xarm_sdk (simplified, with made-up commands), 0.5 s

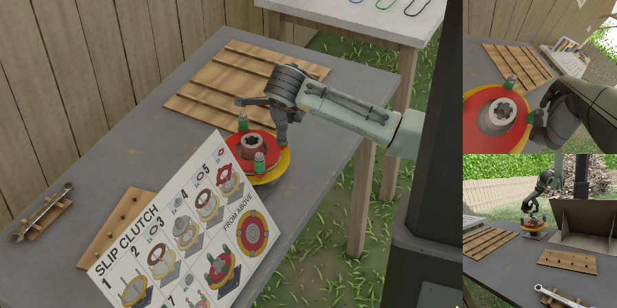R 205 440 142, 0 -1 -100, 98 21 0, 12, tips 22 34 129, 23 78 131, 8 52 89, -13 48 79. Base. Camera -866 82 1149, 66 31 -69, 37 -93 -6
arm.set_servo_cartesian([205.2, 440.3, 142.3, -179.9, 0.4, 101.9])
arm.set_gripper_position(88)
arm.move_thumb(22.4, 34.2, 128.9)
arm.move_index(23.4, 78.4, 130.7)
arm.move_middle(8.1, 52.2, 88.9)
arm.move_ring(-13.2, 48.5, 79.3)
base.move(0.0, 0.0, 0.0)

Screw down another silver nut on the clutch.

arm.set_servo_cartesian([206.4, 442.9, 143.0, -179.8, -0.1, 140.1])
arm.set_gripper_position(83)
arm.move_thumb(22.5, 34.2, 128.9)
arm.move_index(22.8, 78.2, 130.6)
arm.move_middle(8.1, 52.2, 89.6)
arm.move_ring(-13.2, 48.4, 78.6)
